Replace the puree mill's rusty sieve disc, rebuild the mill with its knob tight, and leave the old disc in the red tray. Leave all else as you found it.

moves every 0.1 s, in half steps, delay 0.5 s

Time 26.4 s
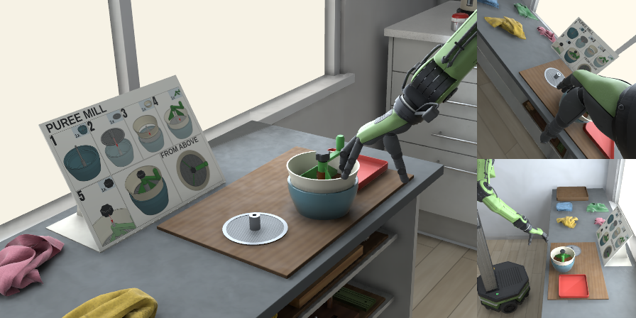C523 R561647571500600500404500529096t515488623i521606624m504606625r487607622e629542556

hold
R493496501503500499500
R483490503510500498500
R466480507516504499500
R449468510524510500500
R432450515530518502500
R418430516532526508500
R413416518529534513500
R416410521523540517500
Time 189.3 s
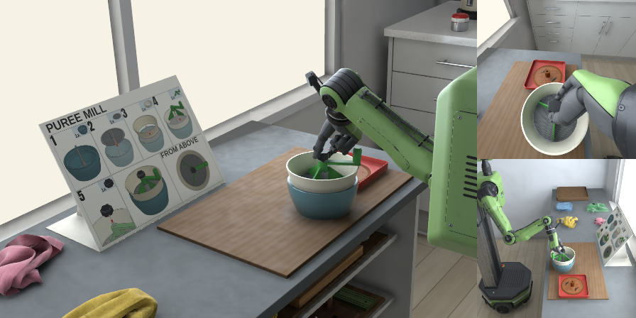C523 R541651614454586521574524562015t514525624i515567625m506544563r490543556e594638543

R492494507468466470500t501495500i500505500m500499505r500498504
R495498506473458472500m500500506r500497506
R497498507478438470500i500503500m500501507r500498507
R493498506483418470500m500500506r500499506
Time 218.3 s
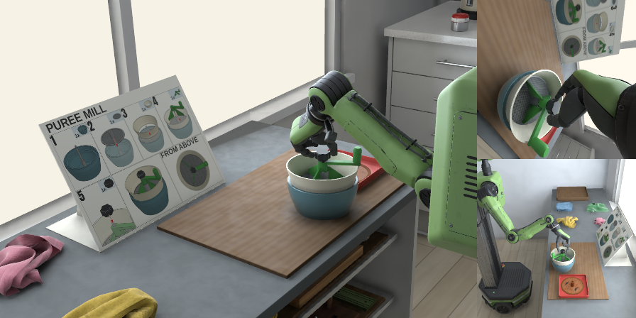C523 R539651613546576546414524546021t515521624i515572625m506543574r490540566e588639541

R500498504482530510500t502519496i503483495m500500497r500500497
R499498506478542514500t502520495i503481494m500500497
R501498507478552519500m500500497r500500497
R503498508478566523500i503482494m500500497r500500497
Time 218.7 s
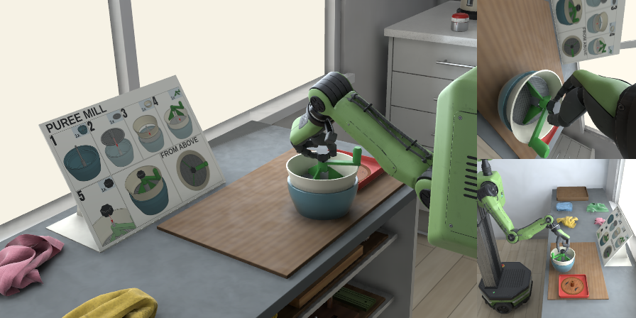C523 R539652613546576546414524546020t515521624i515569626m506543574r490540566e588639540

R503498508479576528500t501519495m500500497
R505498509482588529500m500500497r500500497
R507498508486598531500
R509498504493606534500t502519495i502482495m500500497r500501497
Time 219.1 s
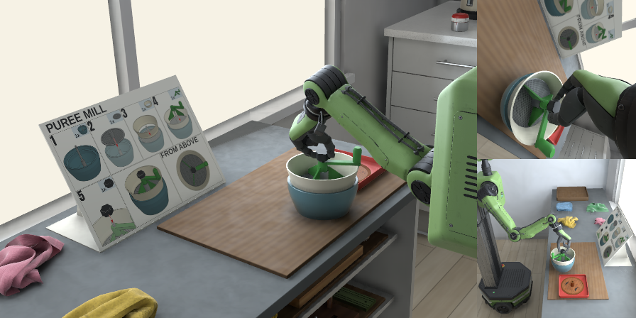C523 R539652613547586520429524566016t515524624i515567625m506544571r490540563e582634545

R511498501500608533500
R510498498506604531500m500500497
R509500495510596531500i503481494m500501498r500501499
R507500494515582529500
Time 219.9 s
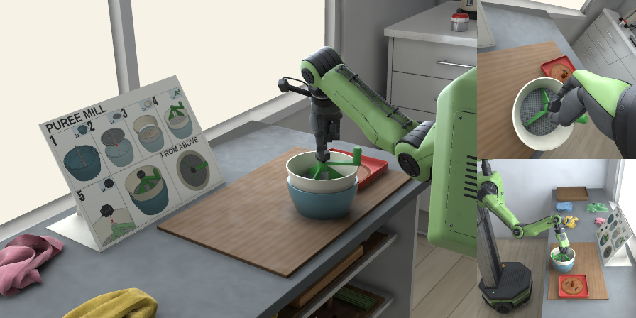C523 R540652614489597479539524589015t515525624i515567625m506544564r490541557e582627550

R499500493521518521500
R499500493513512515500
hold
hold
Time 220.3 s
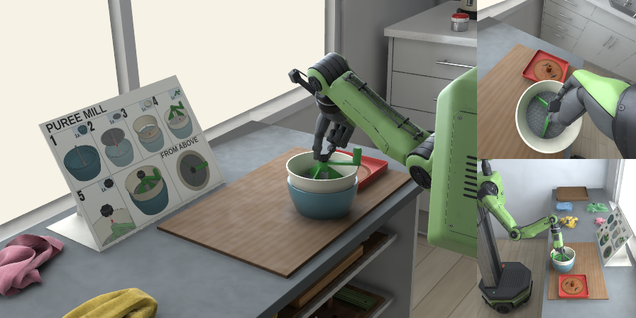C523 R540652614466594502570524568016t515525624i515567625m506545563r490543556e587633547

hold
R497498497505500504500t502513497i502486496
R499498497508502506500t501505499i501495499
R498496499503500503500t500499500i500501500
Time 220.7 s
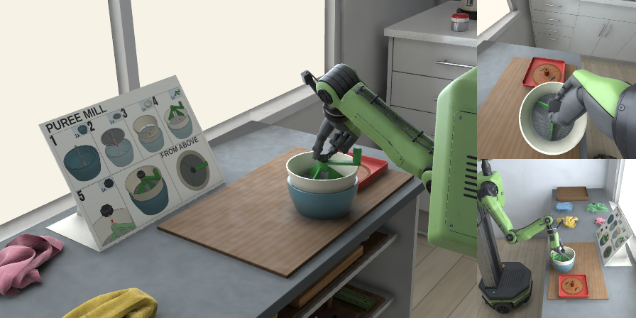C523 R541652613456588518574524562016t515525624i515567625m506545562r490543556e592637544

R496494500495498496500t500498500i500502500
R494492504483488484500t500497500i500503500
R493492506472478474500t500496500i500504500
R493494506471468472500t500496500i500505500m500499505r500498504
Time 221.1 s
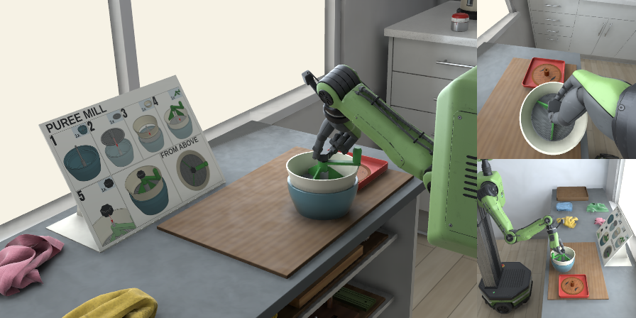C523 R541652613454586521574524562017t515524624i515567625m506545562r490543556e594638543

R495498506475458473500m500498507r500497506
R495500506480438471500t501498500m500498507r500498508
R493498506481418469500i500501500m500500506
R492498503486404467500m500500505r500500504
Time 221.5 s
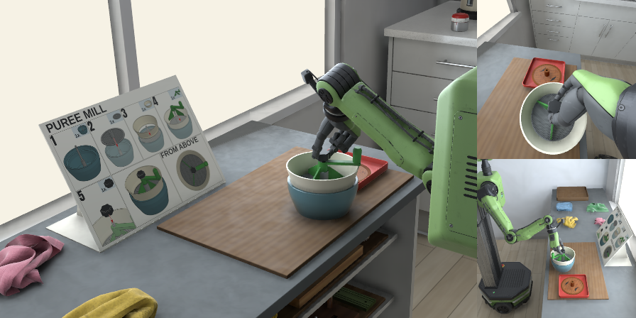C523 R540651614463593507571524566022t514521624i515571625m506545562r490543556e588633547

R489500499493394466500
R490502498500392467500
R491502496506398468500r500500501
R493504492509410471500
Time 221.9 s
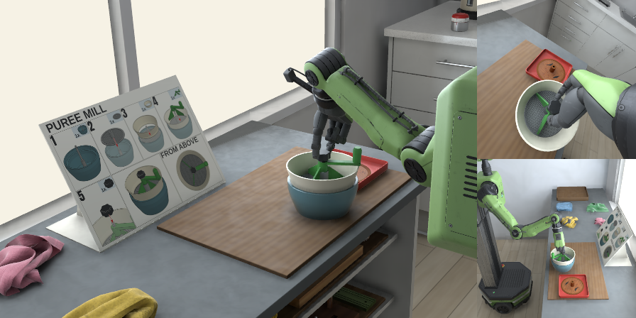C523 R540651614484597482547524585025t515519624i515575625m506543570r490540563e581626551

R493504492512426475500
R495502496507456485500
R499502497502486495500
hold
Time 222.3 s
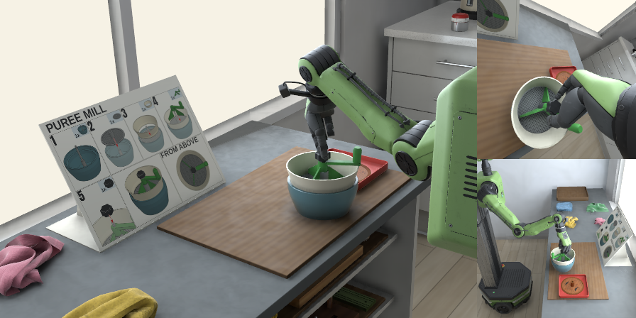C523 R540651614530594485471524593026t515518624i515575625m506543574r490540566e579627550

R500500500500500500500
hold
Rt500504500i500497500
Ri500496500
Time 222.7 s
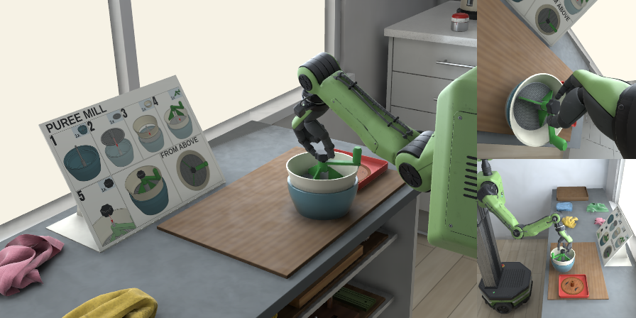C523 R539651614543590503443524579026t515518624i515575625m506543574r490540566e580630547

R498502499t500504500
Rt500504500i500496500
R498502499
R500502500t500503500i500496500
R500502500499504502500t500498500i500496500
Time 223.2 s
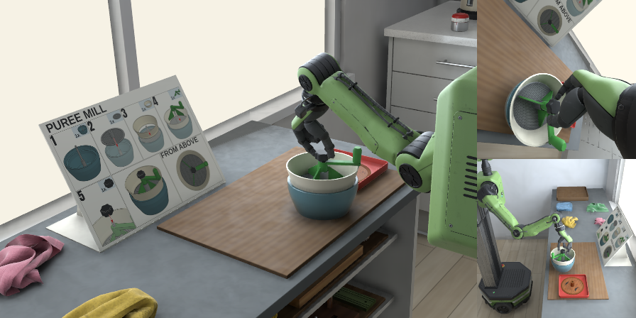C523 R539651614543590503443524579021t515521624i515572625m506543574r490540566e580630547

R501502503495522506500t500498500
R505500504492544514500t500503500i500498500
R506498505491564520500t501511498i501491498m500500498r500500498
R506498505493576525500t501518496i502484496m500500497r500500497
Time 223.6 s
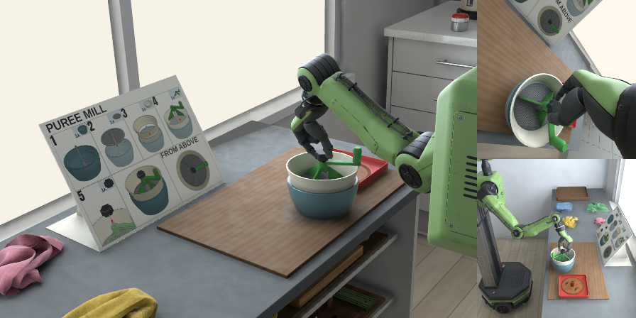C523 R539652614543590503443524579018t515524624i515569625m506543574r490540566e580630547

R507498503496588529500t502519495i503482494m500500497
R510498502499596530500t502520495i503481494m500500497r500500497
R509498500506598531500m500500497r500500497
R509498495510594531500m500500497
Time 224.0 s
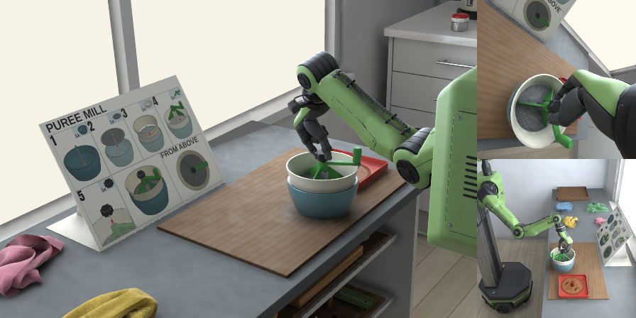C523 R539652614529594484473524593015t515525624i515567625m506543573r490540565e579628549

R508498493515584529500m500500497r500500497
R506500492518570528500
R503500493520552524500m500500497r500501497
R503500493521536523500
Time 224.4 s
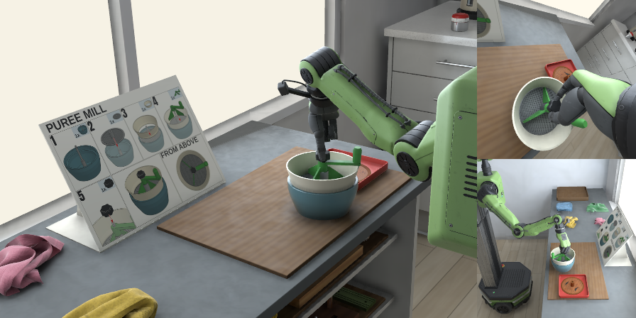C523 R540652614496597477529524593014t514526624i516566625m507543569r490540562e580626550

R501500492526526525500
R501500492530520527500t504519495m500501498r500501499
R501500494518512519500
hold
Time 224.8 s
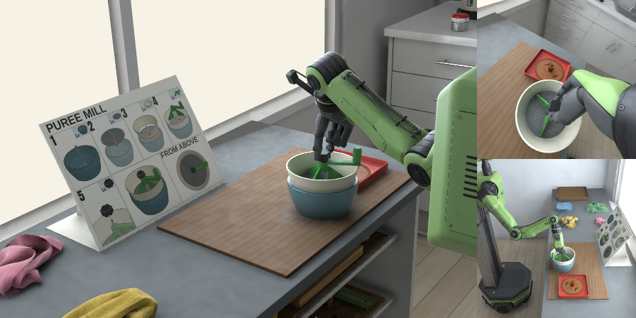C523 R540652614468595499568524569013t514526624i516566625m507543566r490540558e586632548

Rt503519494m500501499r500501499
R497498497500500500500
hold
Rt503514496i501485496
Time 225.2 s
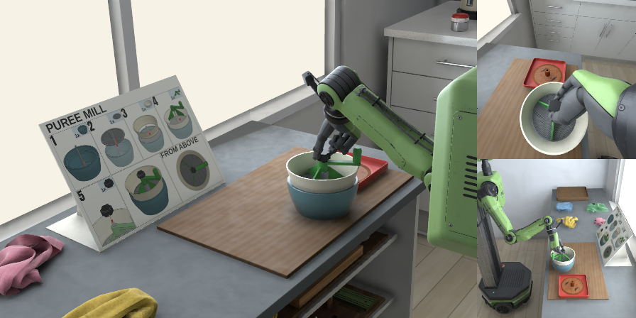C523 R541652613454586522574524562014t515526624i516566625m507544563r490542557e594638543

R498496499496500498500t501505499i500495499
R497496501494498495500t500499500i500501500
R498494499495498496500t500498500i501502500
R498494499495498496500t500497500i501503500
R497494503488490488500t500496500i500504500
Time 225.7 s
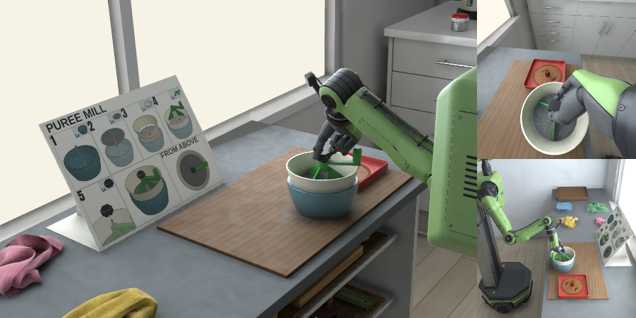C523 R540652613454586522574524562014t515527624i516567625m507545562r490543556e594638543

R496494505480482480500t500494500i499506500m500499505r500498505
R496496505480478480500m500499506r500497506
R498498505484474482500m500500506r500498507
R498498505486458478500m500500506r500500505
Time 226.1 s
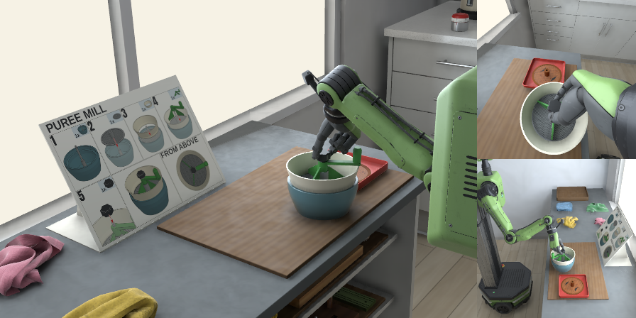C523 R541651613456588518574524562018t515524624i516569625m507545562r490543556e592636544

R494498504486438472500m500500505r500500504
R492500503490420469500m500499504
R490500502495408467500
R489498499501402465500
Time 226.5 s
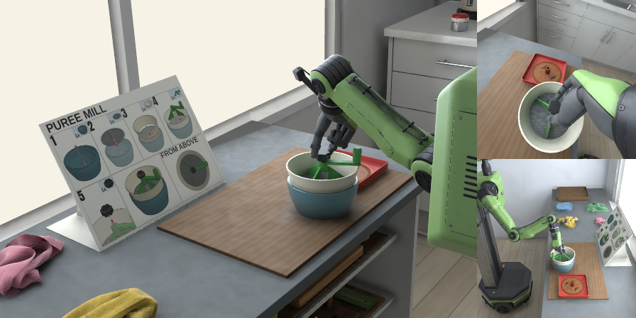C523 R540651614467594501568523569026t514519624i515575625m507544567r490540561e586631548

R491498496507402466500m500500501
R492502494513406466500
R493502492518410466500
R495502491523418469500
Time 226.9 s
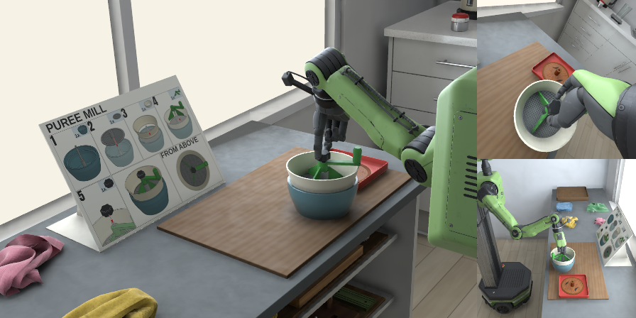C523 R540651614498598481522519596026t514518624i515575625m507544574r490540566e582628550

R496502489527428470500
R498502490527438475500
R498502490528446478500
R500504491529452480500
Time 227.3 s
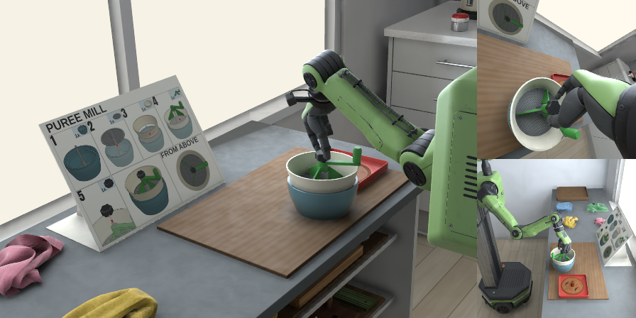C523 R539651614529596497464514592026t514518624i515575625m507543574r490540566e583632547

R501504492526462486500
R500502496517480492500
R498500499505494498500
hold
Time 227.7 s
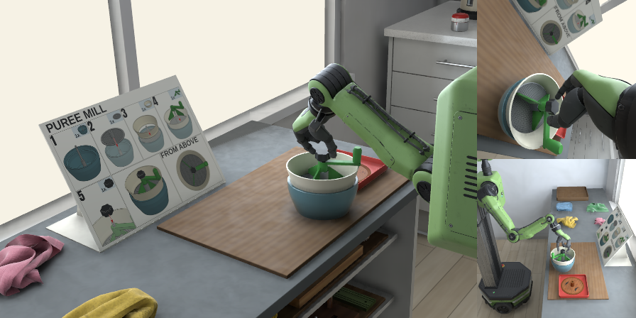C523 R539650613540585534424510565026t514518624i515575625m507544574r490540566e590639541

hold
Rt501504500i500496500
R501502498t501505500i500495500
Ri500495500
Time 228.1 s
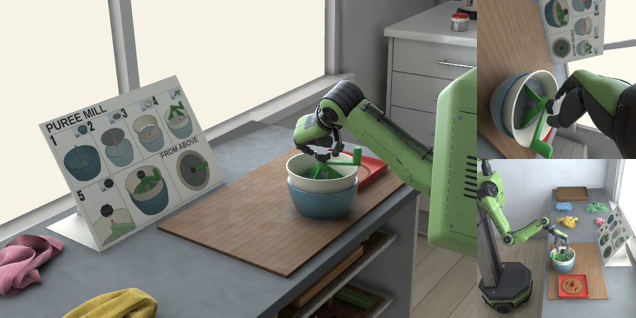C523 R539650613537574556412509547026t514518624i515575625m507544574r490540566e596642538

R498504499500500500500t500504500i500495500
Rt500504500i500495500
R500502500497502501500t500504500i500495500
R499500502490514507500t500499500i500495500
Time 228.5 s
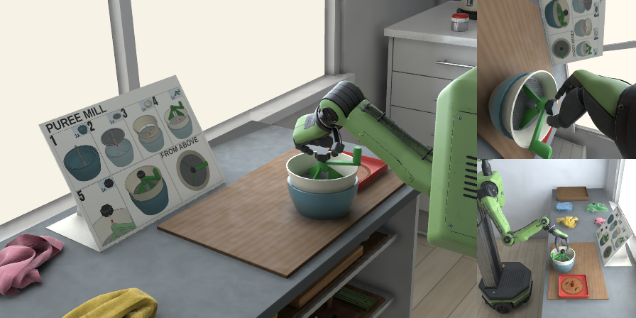C523 R539651613537574556412509547022t515521624i515572625m507544574r490540566e596643538

R499498506482526511500t501507498i501493498
R499498508475538517500t502521494i503480493m500500497r500501498
R501498507472550522500t504534487i505469486r500500497
R503498508473560530500t505537486i506468485m500500497r500500497
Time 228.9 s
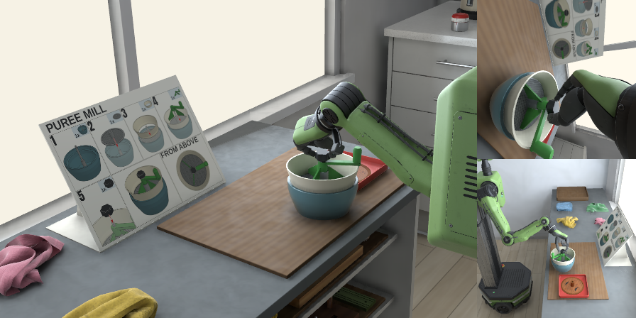C523 R539651613537575555412509547017t515524625i515568626m507544574r490540566e595643538

R503500508474572534500i506467485m500500497r500500497
R506504507478582538500i506468485m500500497r500500497
R508510506483588543500m500500497r500500497
R509510504490592546500m500500497r500500497
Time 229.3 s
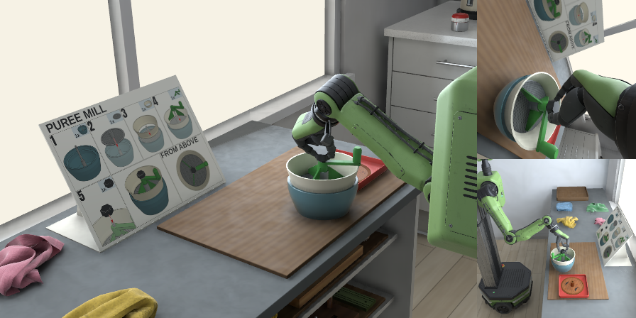C523 R539651613539585534425508565015t514525624i516565625m507544573r490540565e589638542

R511512501496590547500
R510512498504580544500m500500497r500501498
R509512495508568541500
R508512493511554538500t510535486m500500497r500501498
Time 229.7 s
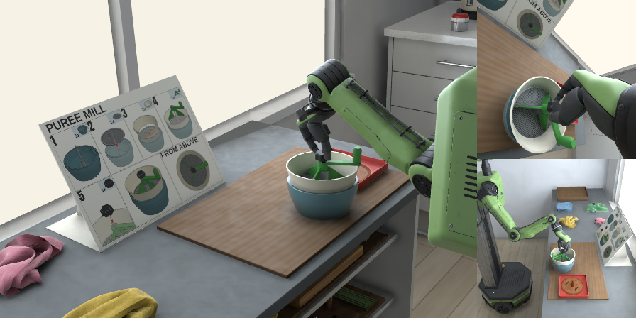C523 R539651614522597500469508595013t514526624i515565625m507544569r490540561e586633546

R508514493513540534500t512534486m500501498r500501499
R508514493515530531500
R506514492514522526500t514534486m500501499r500501499
R504514495509512515500
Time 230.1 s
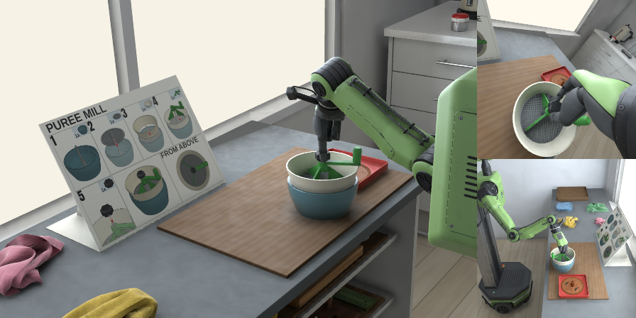C523 R539652614485599497529507595013t509527624i515565625m507544566r490541558e590635546

R503512497
Rt516532487
hold
hold
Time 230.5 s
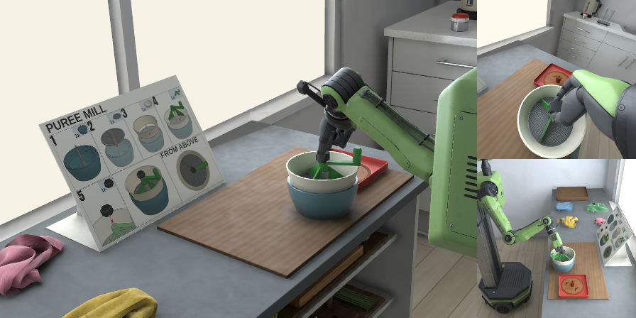C523 R540652614462591515553508585012t508528623i516566625m507545563r490542556e598639542

R503508499t509517495i502482494
R503504499t499500500i500499500
R503500499497502497500t500499500i500501500
R503494499t500497500i499502500
R504478500t501497500i500503500
R506460501501502498500t503491501i500507500m500499503r500499502
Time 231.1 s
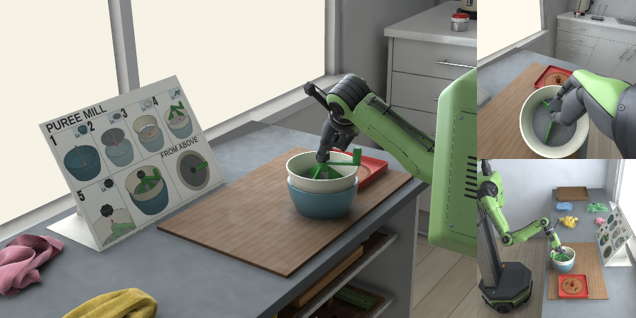C523 R540652613458589518555508583013t507528623i516567625m507545563r490543556e599640541

R515446505498500490500t505484501i500516500m500499507r500499505
R525438512496496480500t506485501i499513500m500498507r500499505
R538442517493492473500m499500506r500499506
R550448521491488467500t503496501m499500505r500499505
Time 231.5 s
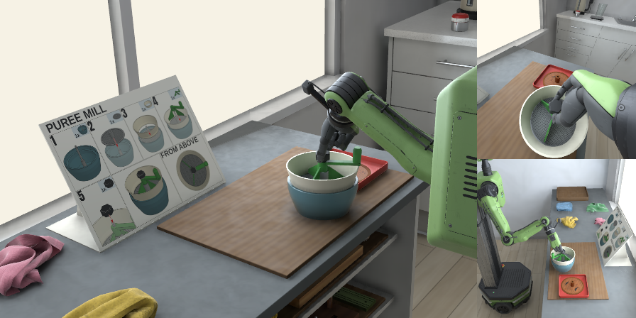C523 R540650614460590518555509583017t507525623i516570626m507545563r490543556e598639542

R552454521491482467500r500499504
R550456521491480467500m500500502
R545462518493482473500t501500500r500500501
R537468515495484478500r500500501
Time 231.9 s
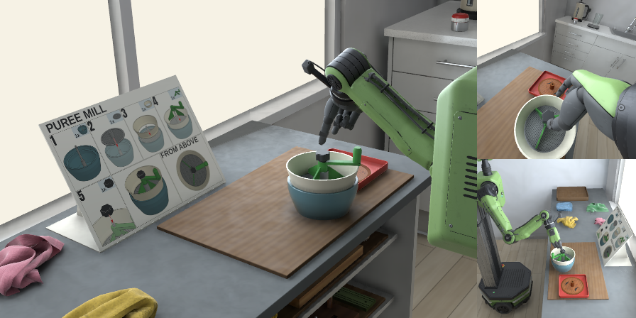C523 R548636616474596512553503585040t513509624i515585626m506543571r490541562e596632549

R526478510497488483500
R517486506496490489500
hold
hold
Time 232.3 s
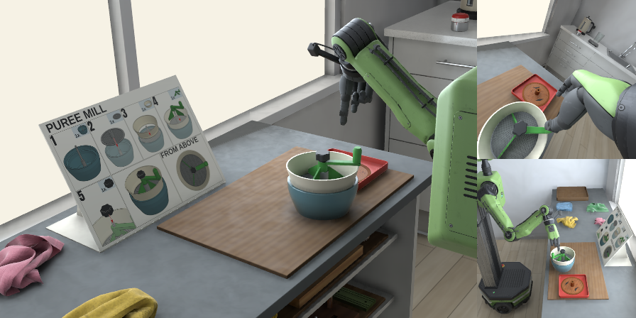C523 R559628620495600504541498591041t515508625i515585626m506543574r490540565e596624555

hold
hold
hold
hold
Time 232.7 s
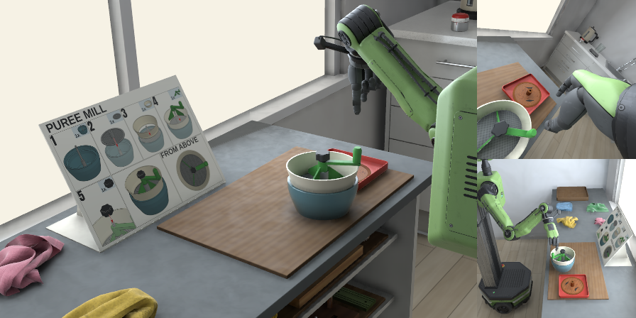C523 R562625621502600502535498594041t515508625i515585626m506544574r490540566e597621557

hold
hold
hold
hold
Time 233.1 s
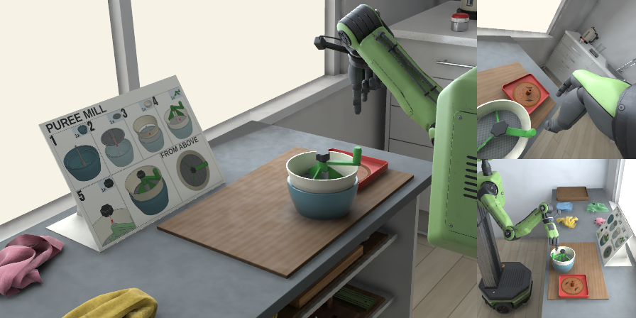C523 R562625621501600502535498593041t515508625i515585626m506544574r490540566e597621557

hold
hold
hold
hold
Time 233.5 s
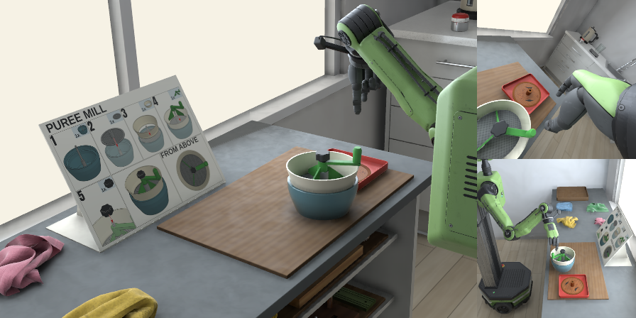C523 R562625621501600502535498593041t515508625i515585626m506544574r490540566e597621557

done
